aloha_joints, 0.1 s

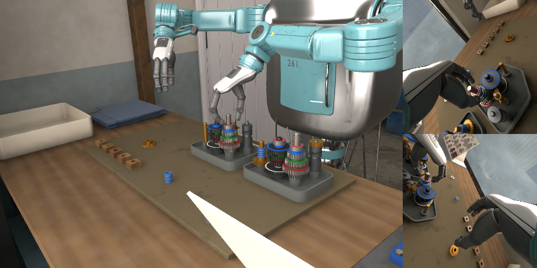R joints 101 66 -84 116 86 -60 13, 496 -230 1014, 1 0 -100, 77 64 0, 71, tips 15 3 124, 24 89 126, 6 90 126. L joints 93 18 -90 118 47 -86 83, 446 -18 944, 0 0 -100, -95 31 0, 34, tips 15 -22 124, 24 -71 125, 6 -72 125. Torso joints 271. Base. Camera 1048 652 1227, -57 -75 -34, -78 62 -6
[1.625, 0.318, -1.579, 2.060, 0.824, -1.495, 1.451, 0.36, 0.015, -0.022, 0.124, 0.024, -0.071, 0.125, 0.006, -0.072, 0.125, 1.760, 1.145, -1.473, 2.023, 1.502, -1.043, 0.219, 0.74, 0.015, 0.003, 0.124, 0.024, 0.089, 0.126, 0.006, 0.090, 0.126, 0.271, 0.000, 0.000, 0.000]

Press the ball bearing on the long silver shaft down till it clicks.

[1.625, 0.318, -1.578, 2.056, 0.825, -1.493, 1.448, 0.29, 0.015, -0.028, 0.124, 0.024, -0.067, 0.125, 0.006, -0.066, 0.125, 1.760, 1.144, -1.473, 2.023, 1.502, -1.043, 0.219, 0.74, 0.016, 0.004, 0.124, 0.024, 0.089, 0.126, 0.006, 0.090, 0.126, 0.271, 0.000, 0.000, 0.000]
